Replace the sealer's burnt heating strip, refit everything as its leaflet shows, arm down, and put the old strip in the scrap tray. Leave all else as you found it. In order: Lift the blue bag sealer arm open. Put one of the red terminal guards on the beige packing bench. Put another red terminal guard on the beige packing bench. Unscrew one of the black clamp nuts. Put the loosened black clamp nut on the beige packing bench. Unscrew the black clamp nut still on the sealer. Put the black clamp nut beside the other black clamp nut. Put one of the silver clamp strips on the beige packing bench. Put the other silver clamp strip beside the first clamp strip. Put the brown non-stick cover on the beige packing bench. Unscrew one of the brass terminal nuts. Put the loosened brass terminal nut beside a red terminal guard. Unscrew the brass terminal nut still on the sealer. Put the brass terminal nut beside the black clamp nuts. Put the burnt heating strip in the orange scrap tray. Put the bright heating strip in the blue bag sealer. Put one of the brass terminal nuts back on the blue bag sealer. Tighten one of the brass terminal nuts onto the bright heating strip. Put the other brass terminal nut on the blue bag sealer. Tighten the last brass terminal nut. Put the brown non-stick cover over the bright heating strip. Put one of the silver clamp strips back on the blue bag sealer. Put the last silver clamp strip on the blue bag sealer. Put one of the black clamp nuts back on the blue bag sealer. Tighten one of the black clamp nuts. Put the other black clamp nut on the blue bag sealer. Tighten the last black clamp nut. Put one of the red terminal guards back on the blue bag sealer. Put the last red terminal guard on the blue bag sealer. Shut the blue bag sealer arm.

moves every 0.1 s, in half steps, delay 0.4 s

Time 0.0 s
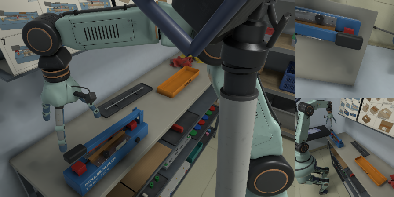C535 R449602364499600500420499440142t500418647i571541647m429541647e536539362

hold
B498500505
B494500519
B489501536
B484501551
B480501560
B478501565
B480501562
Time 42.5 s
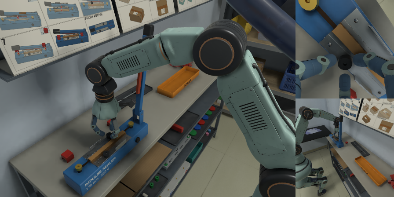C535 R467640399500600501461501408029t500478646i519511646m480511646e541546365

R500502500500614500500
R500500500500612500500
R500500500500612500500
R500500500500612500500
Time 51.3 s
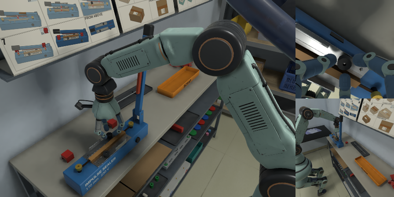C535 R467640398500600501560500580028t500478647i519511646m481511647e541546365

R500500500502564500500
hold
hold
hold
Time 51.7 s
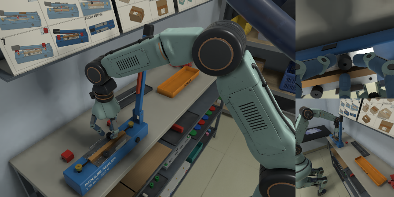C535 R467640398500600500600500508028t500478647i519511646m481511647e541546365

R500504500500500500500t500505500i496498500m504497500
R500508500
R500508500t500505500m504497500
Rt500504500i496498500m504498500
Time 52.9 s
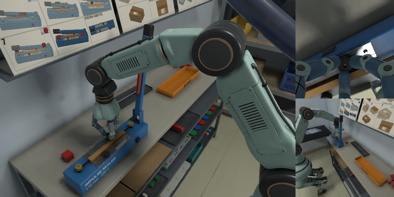C535 R467641398499600501600501503016t500484646i514508645m486508646e540546365

R500504500500388500500t500501500i495497498m506498498
R500504500500388498500t500502499i494497497m507497497
R498504500500388498500t500503499i493496497m508497496
R500504500498388500500t500504498i492496496m509496495
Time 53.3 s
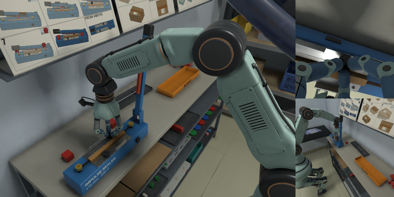C535 R467641398499600500564500577010t500489643i512507644m488506644e541546365

R500504500498386500500t500505498i491495495m510496494
R500504500500388500500m511495494
R500504500500388500500t500506497i489494494m512495493
R500504500500388500500t500507496i488493493m513494492
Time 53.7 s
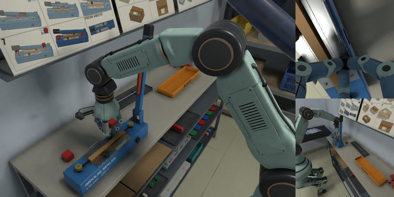C535 R467641398500600501485499599009t500488644i511507644m488505645e540546365

R500504500500388498500t500508496i487493492m514493492
R500504500500390498500t500509496i487492492m515493491
R500504500500388500500
R500504500500388500500
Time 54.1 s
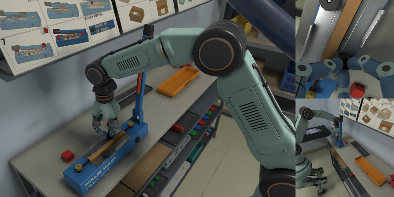C535 R467641398499600501416499554009t500488644i511507644m488505644e541546365

R500504500500386498500
R500506500500388498500
R500506500498388500500
R500506500498388500500
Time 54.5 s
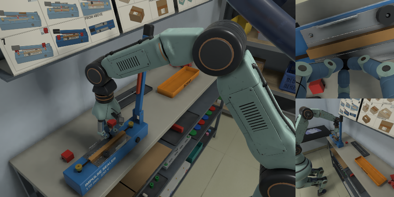C535 R467641398499600501404499473009t500489644i511507644m488505645e541546365

R500506500500388500500
R500506500500386500500
R500506500500388500500
R500506500500396500500
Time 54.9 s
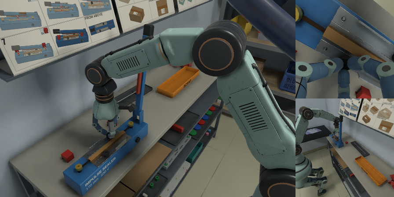C535 R467641398500600501456500410009t500489644i511507644m488505645e541546365

R500506500500436500500
R500506500500476498500
hold
hold
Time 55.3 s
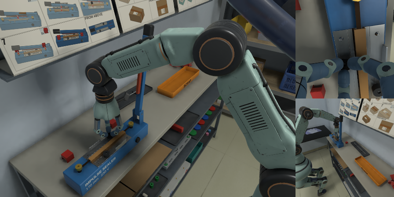C535 R467641398499600501537501407009t500489644i511507644m488505645e541546365

R500504500
R500502500498502500500t500504498i491495495m510496495
R500498500t500496501i500500499m501501500
R500498500500510500500t500490503i507504502m494505502
R500498500500548500500t500489503i508505502m492506502
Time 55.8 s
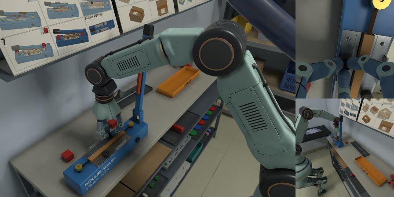C535 R467641398500600501555501417009t500489644i511507644m488505644e541546365

R500498500500588500500t500490502
R500500502500608500500t500496500m496503501
R500500500500612500500t500499500m499501500
R500500500500612500500t500501500
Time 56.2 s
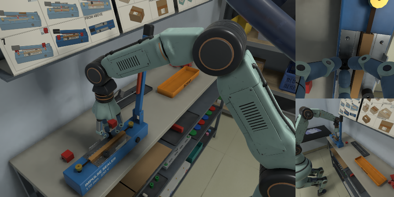C535 R467640398500600501548501413016t500483646i514508645m486508645e541546365

R500500500500612500500
R500500500500612500500
R500500500500612500500
R500500500500612500500
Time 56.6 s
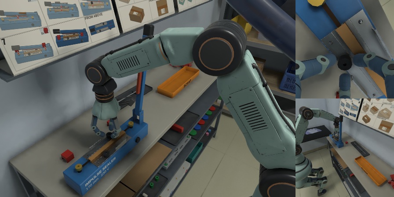C535 R467640398500600500471500404029t500477646i519511646m481511647e541546365

R500500500500610500500
R500500500500612500500
R500500500500614500500
R500500500500612500500
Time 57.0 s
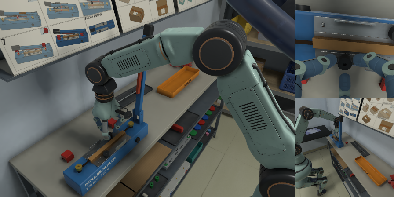C535 R467640398500600500409500459028t500478647i519511646m481511646e541546365

R500500500500612500500
R500500500500612500500
R500500500500612500500
R500500500500612500500
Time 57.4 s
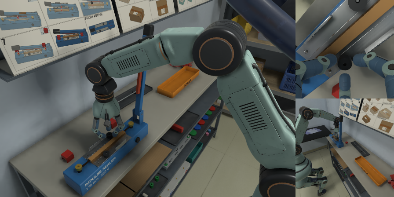C535 R467640398500600500409499540028t500478647i519511646m481511646e541546365

R500500500502612500500
R500500500502612500500
R500500500500612500500
R500500500500612500500
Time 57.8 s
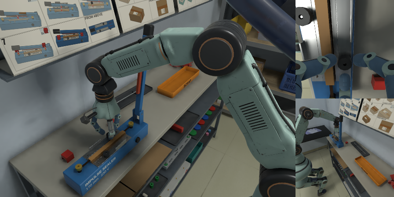C535 R467640398500600500470500595028t500478647i519511646m481511646e541546365

R500500500500612500500
R500500500500612500500
R500500500502612500500
R500500500502612500500
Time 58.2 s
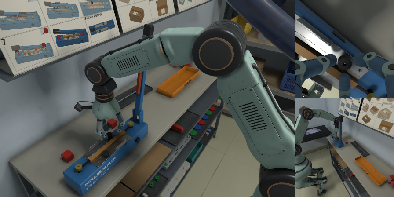C535 R467640398500600500551500586028t500478647i519511646m481511646e541546365

R500500500500604500500
R500500500500566500500
R500500500500522500500
hold
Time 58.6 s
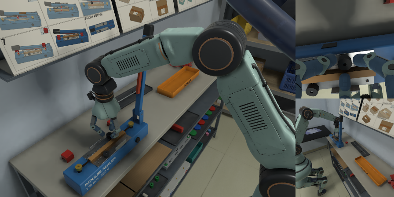C535 R467640398500600501598500519028t500478647i519511646m481511646e541546365

R500500500500500500500
hold
Rt500505500i497498500m504498500
R500504500
